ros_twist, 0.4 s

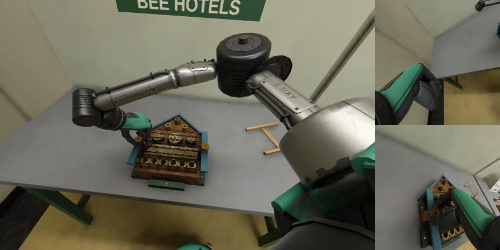R 488 -69 112, 0 2 -100, 37 -93 -2, 18, tips 14 26 124, 24 60 125, 5 59 125, -10 43 56, -22 42 50. L 409 336 273, 0 1 -100, -99 16 0, 0, tips 22 -44 80, 17 -48 125, 6 -43 74, -10 -41 66, -22 -39 60. Base. Head -28 39. Camera 116 -41 511, 62 -37 -69, -47 -88 4

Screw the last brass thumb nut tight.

right_twist: {linear: {x: 0.000, y: 0.003, z: 0.002}, angular: {x: -0.01, y: 0.01, z: -1.49}}
right_gripper: {position: 0.022}
right_thumb: {thumb_x: -0.004, thumb_y: -0.051, thumb_z: 0.012}
right_index: {index_x: 0.005, index_y: 0.027, index_z: 0.008}
right_middle: {middle_x: -0.001, middle_y: 0.032, middle_z: 0.013}
right_ring: {ring_x: 0.000, ring_y: 0.000, ring_z: 0.000}
right_little: {little_x: 0.000, little_y: 0.000, little_z: 0.000}
left_twist: {linear: {x: 0.000, y: 0.000, z: 0.000}, angular: {x: 0.00, y: 0.00, z: 0.00}}
left_gripper: {position: 0.000}
left_thumb: {thumb_x: 0.000, thumb_y: 0.000, thumb_z: 0.000}
left_index: {index_x: 0.000, index_y: 0.000, index_z: 0.000}
left_middle: {middle_x: 0.000, middle_y: 0.000, middle_z: 0.000}
left_ring: {ring_x: 0.000, ring_y: 0.000, ring_z: 0.000}
left_little: {little_x: 0.000, little_y: 0.000, little_z: 0.000}
cmd_vel: {linear: {x: 0.000, y: 0.000}, angular: {z: 0.000}}
head: {pan: 0.00, tilt: 0.00}
